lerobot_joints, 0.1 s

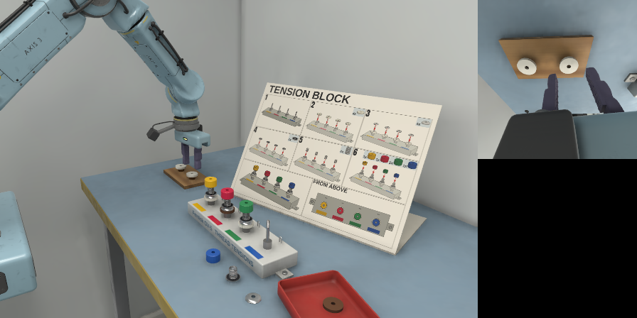R joints -10 44 4 95 -16 48 -7, 595 121 58, -1 0 -100, 18 -98 0, 41. Torso joints 518. Camera 161 -805 427, 51 79 -34, 84 -54 0
{"j1.pos": -10.3, "j2.pos": 44.4, "j3.pos": 3.7, "j4.pos": 95.2, "j5.pos": -16.3, "j6.pos": 47.7, "j7.pos": -7.2, "grip.pos": 56, "t1.pos": 517.9}

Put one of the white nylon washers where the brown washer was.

{"j1.pos": -10.4, "j2.pos": 44.9, "j3.pos": 3.7, "j4.pos": 95.5, "j5.pos": -16.1, "j6.pos": 46.7, "j7.pos": -6.8, "grip.pos": 56, "t1.pos": 518.0}
